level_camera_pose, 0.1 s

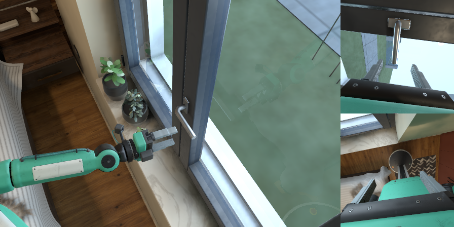R 118 627 -43, 0 100 -1, 46 -1 -89, 110. L 4 860 480, 92 8 38, 10 -99 -3, 70. Camera 2294, 0 83 55, 100 0 0
R529657239500600499546499411110 L501715370592508538510401497070

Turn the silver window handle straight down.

L502718372589502545503400499070
